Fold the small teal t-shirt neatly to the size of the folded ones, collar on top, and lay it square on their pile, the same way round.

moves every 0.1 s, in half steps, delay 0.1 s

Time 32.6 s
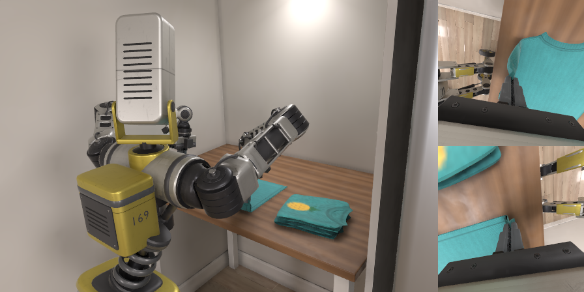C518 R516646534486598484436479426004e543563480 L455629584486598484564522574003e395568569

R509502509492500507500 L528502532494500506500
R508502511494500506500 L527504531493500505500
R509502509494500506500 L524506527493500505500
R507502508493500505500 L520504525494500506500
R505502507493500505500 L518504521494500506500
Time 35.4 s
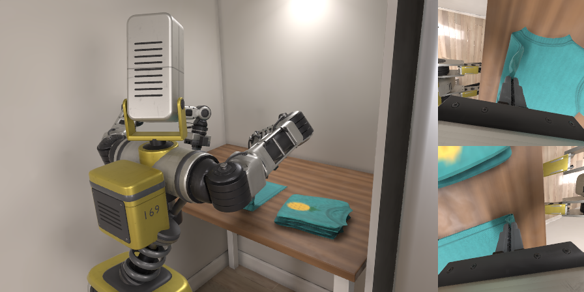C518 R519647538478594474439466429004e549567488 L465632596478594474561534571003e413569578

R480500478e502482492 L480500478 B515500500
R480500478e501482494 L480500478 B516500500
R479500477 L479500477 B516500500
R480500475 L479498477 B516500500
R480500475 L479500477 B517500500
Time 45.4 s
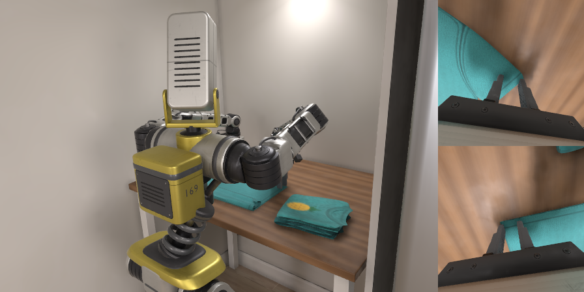C518 R554655580500600500435500424026e566570515 L509655647500600500565500576032e455584601

R500506500 L500506500
R500504500 L500506500
R500504500
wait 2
R498504499500500500497 L499504497499500502497
R497504496500500500494 L496504495499500502492
R496504495 L494504494500500500500
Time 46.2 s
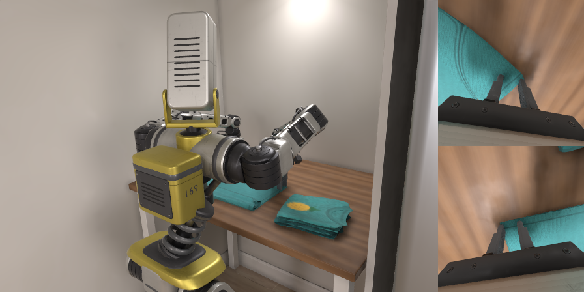C518 R554655579500600500435500424020e566570515 L509655646500600500565500576024e455584601

R496504495500500500497 L494504494500500500496
R496504495 L494504494
R497504496500500500496 L496504495500500500496
R497504494 L495504497
R496504495499500502497 L495504497499500502496
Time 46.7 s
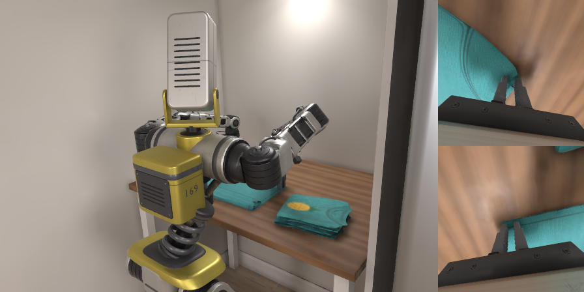C518 R553655578500600501435501424014e566569514 L508655645501600500565499576016e452583602

R497504496 L495504497
R497504496498500499497 L496504495499500502497
hold
L496504498500500500497
R498504499
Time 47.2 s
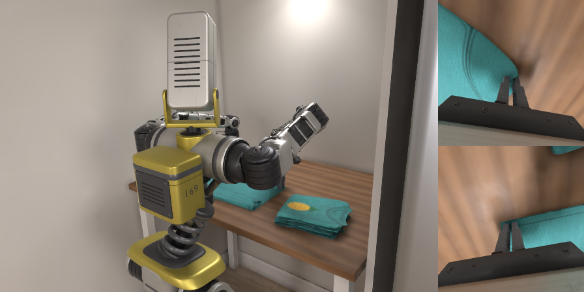C518 R553655578501600500435501424006e566569514 L507655644500600500565500576004e451583602

R496504498499500502497 L496504498500500500503
hold
R497504496 L496504498499500502495
hold
hold
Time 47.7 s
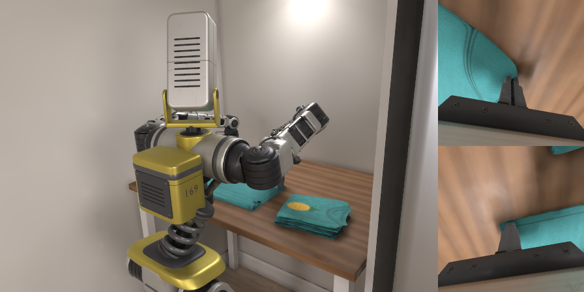C518 R552655577500600500435500424000e567569514 L507655644500600500565500576003e451583602

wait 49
R498498499
R498490499
R500488500
R501490503500500500519
R503494504
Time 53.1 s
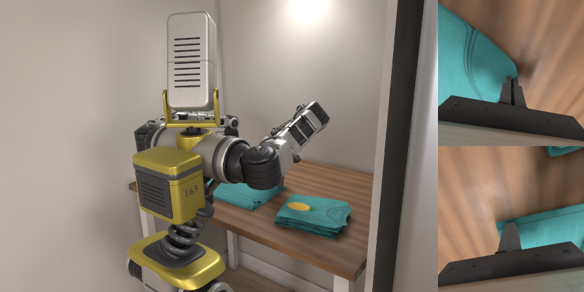C518 R552653577500600500435500424013e567568514 L507655644500600500565500576003e451583602

R504496505500500500525
R504498505
R503500504
R501502503
R501506503
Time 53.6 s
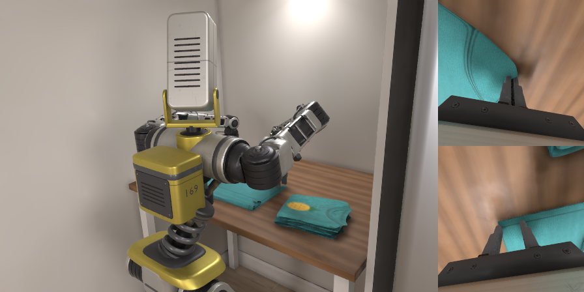C518 R553653578500600500435500424038e566568514 L507655644500600500565500576003e451583602

R502508501
R500508500
R500508500
R500510500
R500510500
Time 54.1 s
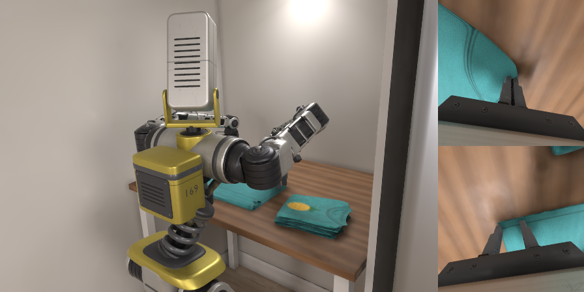C518 R553654578500600500435500424038e566569514 L507655644500600500565500576003e451583602

R500508500
hold
hold
R498506499500500500495
R497506496500500500490
R496504495
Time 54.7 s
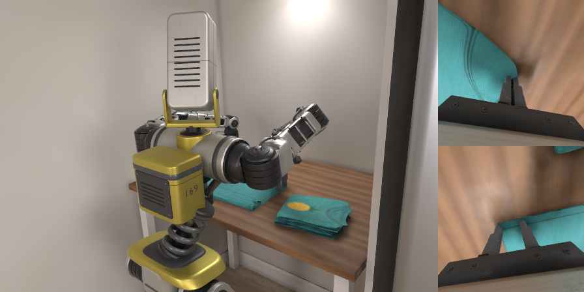C518 R553655578500600500435500424028e566569514 L507655644500600500565500576003e451583602

R496506495500500500496
R496506495
R496506495500500500495
R496506495e496492498
R497506496500500500496
